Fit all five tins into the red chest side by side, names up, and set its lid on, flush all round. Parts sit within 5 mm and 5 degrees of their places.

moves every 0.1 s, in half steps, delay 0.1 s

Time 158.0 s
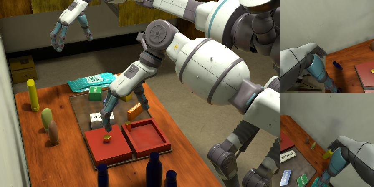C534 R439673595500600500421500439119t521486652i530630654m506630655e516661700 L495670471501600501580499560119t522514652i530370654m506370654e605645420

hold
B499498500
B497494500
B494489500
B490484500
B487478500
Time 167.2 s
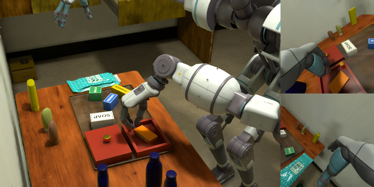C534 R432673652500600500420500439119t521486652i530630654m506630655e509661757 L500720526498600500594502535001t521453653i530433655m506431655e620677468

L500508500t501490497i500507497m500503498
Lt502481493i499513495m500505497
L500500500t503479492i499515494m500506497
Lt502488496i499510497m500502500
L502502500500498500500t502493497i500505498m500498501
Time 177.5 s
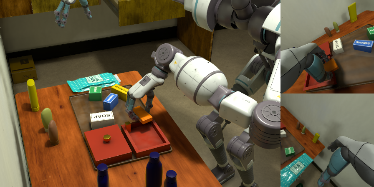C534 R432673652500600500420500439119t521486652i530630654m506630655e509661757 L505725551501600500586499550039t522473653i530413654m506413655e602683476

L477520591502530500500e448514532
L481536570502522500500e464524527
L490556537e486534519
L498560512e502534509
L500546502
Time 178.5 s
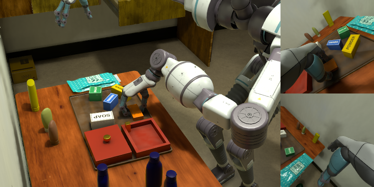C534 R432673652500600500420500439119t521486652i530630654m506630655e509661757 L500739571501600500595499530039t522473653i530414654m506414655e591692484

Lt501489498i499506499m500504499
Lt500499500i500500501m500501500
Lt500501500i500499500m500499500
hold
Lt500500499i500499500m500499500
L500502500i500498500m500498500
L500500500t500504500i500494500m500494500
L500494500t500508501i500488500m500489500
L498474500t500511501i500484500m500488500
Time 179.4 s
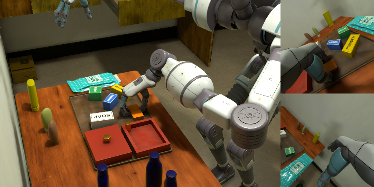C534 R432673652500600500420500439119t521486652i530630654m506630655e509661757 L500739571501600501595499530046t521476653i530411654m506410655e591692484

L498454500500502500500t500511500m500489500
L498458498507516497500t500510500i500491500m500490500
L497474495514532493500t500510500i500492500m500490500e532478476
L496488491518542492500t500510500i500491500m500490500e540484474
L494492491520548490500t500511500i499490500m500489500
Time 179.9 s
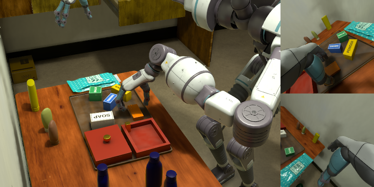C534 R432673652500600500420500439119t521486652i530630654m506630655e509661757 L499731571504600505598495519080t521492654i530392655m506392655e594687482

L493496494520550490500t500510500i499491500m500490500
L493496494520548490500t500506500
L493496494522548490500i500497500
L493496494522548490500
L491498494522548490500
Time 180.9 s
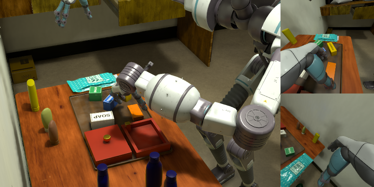C534 R432673652500600500420500439119t521486652i530630654m506630655e509661757 L497728569536590524572490431106t521505653i530379655m506379655e593693484

L494510501519550490500e441516549
L496510501519546490500e442516551
L498508502514536491500e453510541
L498504502508524493500
L500502502503512496500
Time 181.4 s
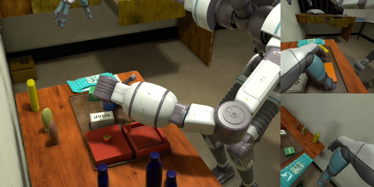C534 R432673652500600500420500439119t521486652i530630654m506630655e509661757 L497729569553583521537500407106t521505654i530379655m506379655e579697495

hold
hold
hold
hold
Lt500501500i499499500m500507499
Lt500503500i496496500m500534490
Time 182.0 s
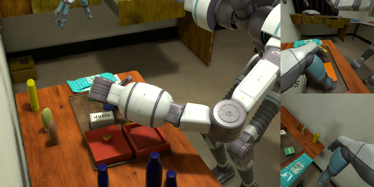C534 R432673652500600500420500439119t521486652i530630654m506630655e509661757 L497729569555581519532501405106t521505653i530379655m506379655e577697497

Lt501506499i494493499m501558465
Lt501507498i494494498m502553446
Lm501529456
Lt500503499m500508479
Lm501502490
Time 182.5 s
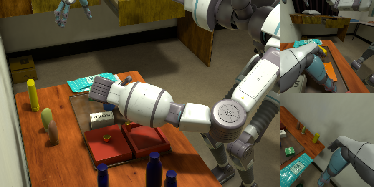C534 R432673652500600500420500439119t521486652i530630654m506630655e509661757 L497729569555581519532501405083t522513652i523374654m508445600e577697497

hold
hold
hold
L502516500t500495501i499501500
L504532503500502500500t500492502i499503501m500500499
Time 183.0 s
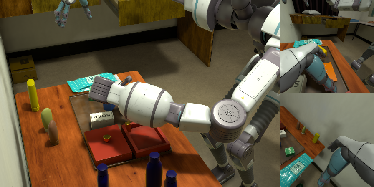C534 R432673652500600500420500439119t521486652i530630654m506630655e509661757 L497729569555582519532501405083t522514652i522375654m508446593e577697497

L504540503t500489503i500506502m500500497
L502536502t500498501i500499500m500500499
L500530500m500500501
L500520500
L500510500
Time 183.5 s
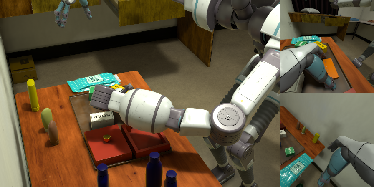C534 R432673652500600500420500439119t521486652i530630654m506630655e509661757 L497738570555581519531501405074t522507654i522379655m508446593e577702499

hold
hold
hold
Lt499496499i499502499
hold
Lt499496500i500501499
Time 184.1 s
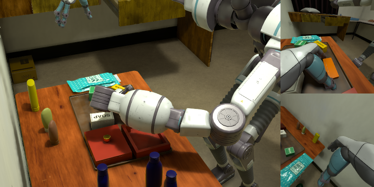C534 R432673652500600500420500439119t521486652i530630654m506630655e509661757 L497739570555581518531500405072t522506653i521382656m508446593e577702499

Lt499494500i500497498
Lt499493500i500496498
Li500491498
Lt499493500
Lt499493500
Lt499492500
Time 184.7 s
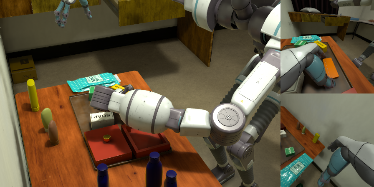C534 R432673652500600500420500439119t521486652i530630654m506630655e509661757 L497739570555581518531500405067t523500653i521379655m508446593e577702499

Lt499493501
Lt498493501
Lt498494500
Lt498496500
Lt498496500
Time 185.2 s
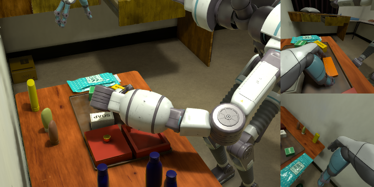C534 R432673652500600500420500439119t521486652i530630654m506630655e509661757 L497739569555581518531500405061t523492653i521376655m508446593e577702499

Lt498496499
hold
Lt498496499
Lt498494495
Lt499494494
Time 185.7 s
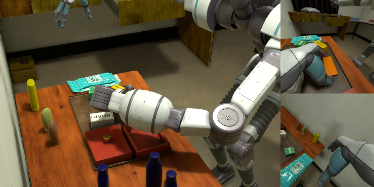C534 R432673652500600500420500439119t521486652i530630654m506630655e509661757 L497739570555581518531500405058t523489652i521376655m508446593e577702499

Lt500496496
Lt500496504i500509502m500500498
Lt500492506i500516504m500501496
Lt500486504i500519504
Lt500484500i500516503m500500496
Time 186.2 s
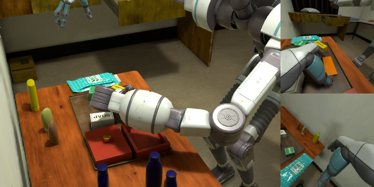C534 R432672652500600500420500439119t521486652i530630654m506630655e509661757 L497739570555582518531501405054t523487653i521379655m508446590e577702499

Lm500500496
L502504498500500500500m500500496
Lm500500496
L500504500
Li501515503m500500496
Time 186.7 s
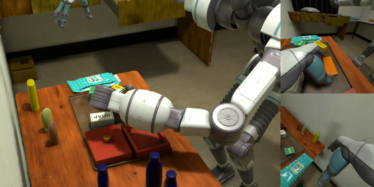C534 R432673652500600500420500439119t521486652i530630654m506630655e509661757 L497739570555581518531500405054t523486653i521379655m508446585e577702499

L500500500
L500494500t499484499m500500497
L500480498499500504500m500499498e502484490
L502466498500502510500
L504468499499506526500t500483499m500498498
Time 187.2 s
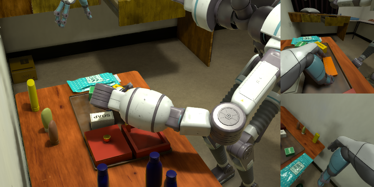C534 R432673652500600500420500439119t521486652i530630654m506630655e509661757 L497736569553583518531500405054t522487653i521380656m508445580e577701498

L508482500499512545500
L511486498497514553500
L511488498497514554500e555506462
L511488498499512555500e556508465
L511492498499512555500
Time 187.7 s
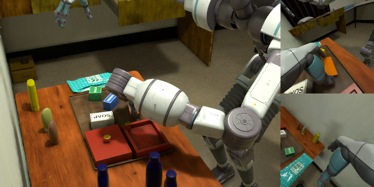C534 R432673652500600500420500439119t521486652i530630654m506630655e509661757 L498732569521597512520508402055t522488653i521380656m508444578e587700490

L511492498499514555500
L511494496497514554500
L511498494497514554500
L511502494497514554500
L509506494499514553500e575536485
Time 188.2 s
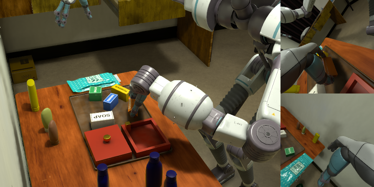C534 R432673652500600500420500439119t521486652i530630654m506630655e509661757 L498730568471595510502511401055t522488653i521380656m508444578e604706483

L509512496499514553500
L509514496497512554500
L509516496497512554500
L507516495498512549500
L507518497498510538500t501482498
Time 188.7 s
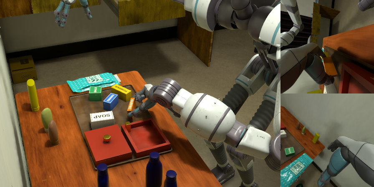C534 R432673652500600500420500439119t521486652i530630654m506630655e509661757 L499732567430570514486506401055t522488653i521380656m508444578e625718482

L502520498499504522500
L500518500
L500512502500500500500
hold
hold
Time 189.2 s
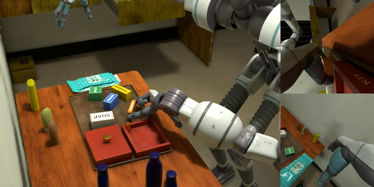C534 R432672652500600500420500439119t521486652i530630654m506630655e509661757 L499735567419556517481502402055t522488653i520380655m508444578e633724484

hold
Lt501491500i501507502
Lt501500500i500499500
Lt500501500
hold
Lt501500500i501499500
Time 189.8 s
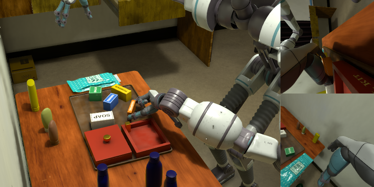C534 R432673652500600500420500439119t521486652i530630654m506630655e509661757 L499735567419556517481502402058t521489653i520379655m508444578e633724484

Lt501501500
Lt501505500i501495498m500500501
Lt501514500i501493498m500501506
Lt500515500m500502509
Lt500513500m500502509
Lm500500507
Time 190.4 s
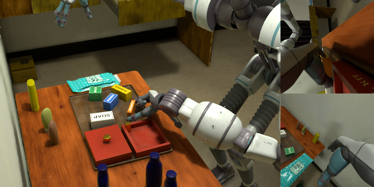C534 R432673652500600500420500439119t521486652i530630654m506630655e509661757 L499736567419556517481502402072t522502653i521373654m508445584e633724484

Lm500500505
L502500502m500500504
L505498507
L511488506i501501500
L520470502
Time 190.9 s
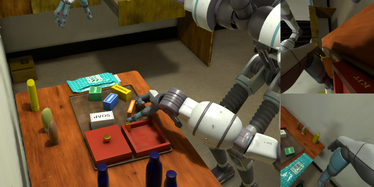C534 R432673652500600500420500439119t521486652i530630654m506630655e509661757 L500736568419557517481502402080t522509653i521371653m508446592e633724484

L523458499503494496500i500501500e510474484
L516456501509480488500i500499500
L506460501515468479500
L501462504518460473500i500499499
L497464505518458473500
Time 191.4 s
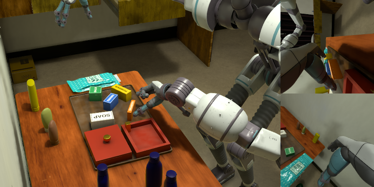C534 R432672652500600500420500439119t521486652i530630654m506630655e509661757 L504726568423563509495509400078t522509653i522376654m508446593e634719481

L497468505517460477500
L498478502512470484500
L500490500506486493500
L500498500
hold
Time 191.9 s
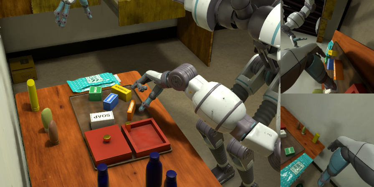C534 R432673652500600500420500439119t521486652i530630654m506630655e509661757 L504720568434575496526518405077t522509653i522376654m508446593e629719482

hold
Li500499500m500500501
Lt500501500i502498500m499498514
Lt500503499i505496500m498486538
Lt500504499i507495500m498452556
Lt500504499m498429544
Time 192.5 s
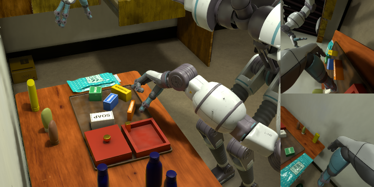C534 R432673652500600500420500439119t521486652i530630654m506630655e509661757 L504720568434575496526518405084t522510653i525372654m507440622e629719482

Li503499500m499440520
Lm500471503
Lm500490499
hold
L498500500503494496500t500497501i500504501m500504500
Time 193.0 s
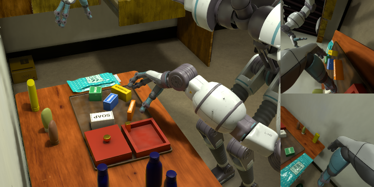C534 R432673652500600500420500439119t521486652i530630654m506630655e509661757 L504720568434575496526518405119t522514652i530371654m506371655e629719482

L496500501506486489500t500494501i500507501m500509500
L493500505509478486500t500491501i500510500m500511500
L491500504509474486500t500490501i500510500m500511500
L491500504512474484500t500489500i500510500m500511500
L491502504512474484500t500489500i500510500m500511500
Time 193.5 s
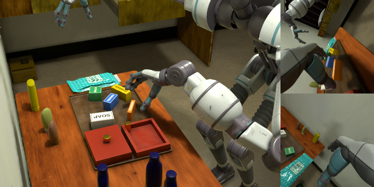C534 R432673652500600500420500439119t521486652i530630654m506630655e509661757 L503721568444582492544521412098t522503654i530384655m506385654e625722484

L491502504512472484500t500490500i500510500m500511500
L491502502510472484500t500490500i500510500m500510500
L491500502510474484500t500489500i500510500m500511500
L491500504510474484500t500490500i500511500m500511500
L491502502512474484500t500491500i500511500m500511500
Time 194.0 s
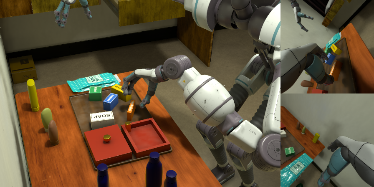C534 R432673652500600500420500439119t521486652i530630654m506630655e509661757 L501721569460591488567520429064t522486654i529400655m506402655e617725489

L489502502512474484500t500491500i500511500m500511500
L489502502510472484500t500491500i500511500m500511500
L491502504510472484500t500490500i500505500m500505500
L491502502510474484500t500490500i500505500m500504500
L489500502510474484500t500497499i500504499
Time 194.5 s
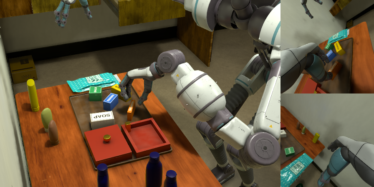C534 R432673652500600500420500439119t521486652i530630654m506630655e509661757 L499722570478597490585515450036t522472654i529415655m506416655e608727494

L490500500510474484500i500502500
L492502500512474484500t499498500i500501500e470498514
L492504500512472484500t500496500i500501500m500501500e473498513
L492502500510474484500t500490499i500506499m500503499
L492502500507478487500t500499500i501500500m500499500
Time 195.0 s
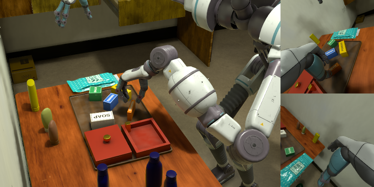C534 R432673652500600500420500439119t521486652i530630654m506630655e509661757 L497723570493600496596505471029t521467653i529418654m506418655e600727498

L494502501506486491500m500499500
L498502500503492495500
Li500499500
hold
hold
L500520500500500502500
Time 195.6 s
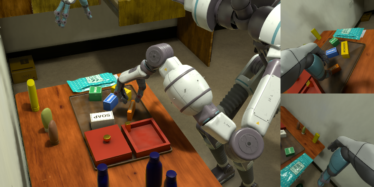C534 R432673652500600500420500439119t521486652i530630654m506630655e509661757 L497723570501600501599499483027t521466653i530418654m506418654e596727501

L498540500498502502500
L500546500
L500536500
L500522500
hold
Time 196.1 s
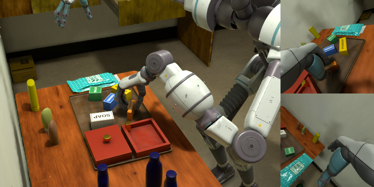C534 R432673652500600500420500439119t521486652i530630654m506630655e509661757 L496732570501600499598499482027t521466653i530418654m506418654e600731502

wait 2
Lt500497500i500502500m500503500
Lt500495500i500504500m500505500
hold
Lt500496500i500504500m500505500
Lt500496500i500504500m500505500
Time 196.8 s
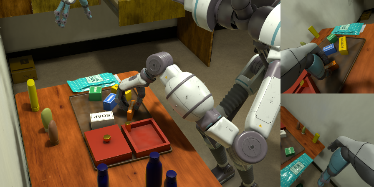C534 R432673652500600500420500439119t521486652i530630654m506630655e509661757 L496733570501600499598499482021t521463653i530421654m506422654e600731502

Li500504500m500505500
Lt500501500i500504500m500500499
Lt500497499i500501499m500501499
Lt501489497i500505498m500503499
Lt502481495i499508497m500506498
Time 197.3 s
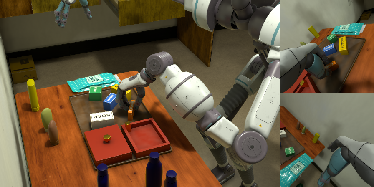C534 R432673652500600500420500439119t521486652i530630654m506630655e509661757 L496733570501600499598499482015t522461653i530426655m506426654e600731502

Lt502481494i499510496m500507497
Li499511496
Lt501483494
hold
hold
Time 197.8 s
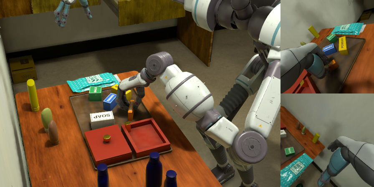C534 R432673652500600500420500439119t521486652i530630654m506630655e509661757 L496733570501600499598499482012t522458653i529425654m505426654e600731502

L500474498
L502446492
L501428476500496502500
L504430454500490500500
L505448426500478500500
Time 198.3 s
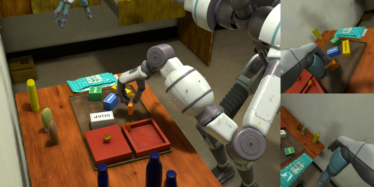C534 R432673652500600500420500439119t521486652i530630654m506630655e509661757 L497721567500600499599500484012t522458653i529425654m505426654e597727500

L508472406500468500500
L508490395500464500500e542486466
L508498393500464500500
L508502395498464500500
L508506404498466500500
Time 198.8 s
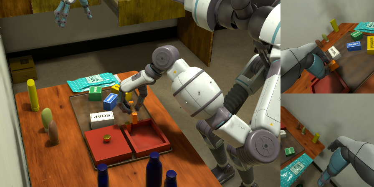C534 R432672652500600500420500439119t521486652i530630654m506630655e509661757 L498716543500600500599500511012t522458653i529425654m505426654e605722492

L505506426498474500500t500484495
L503506447498482500500
L501504476498490500500
L500502492
hold
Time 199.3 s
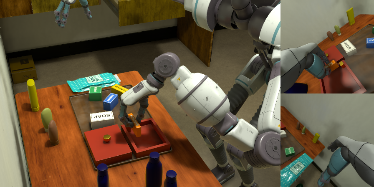C534 R432673652500600500420500439119t521486652i530630654m506630655e509661757 L500717526501600500595500532012t521458653i529425654m505426654e611722489

hold
L500504502498502500500
L500512502
L500520502498502500500
L500528500
L500530500
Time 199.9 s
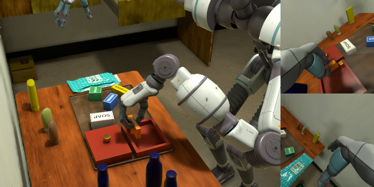C534 R432673652500600500420500439119t521486652i530630654m506630655e509661757 L500720526501600498595500531012t521458653i529425654m505426654e612722489

L500528500
L500524500
L500522500
L493520503e506504501
L489518504
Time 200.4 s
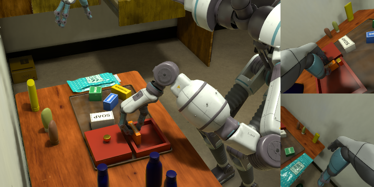C534 R432673652500600500420500439119t521486652i530630654m506630655e509661757 L500727526501600498595500531012t521458653i529425654m505426654e615726490

L491514502t500484495m501508497
L498510502
L500504500
hold
hold
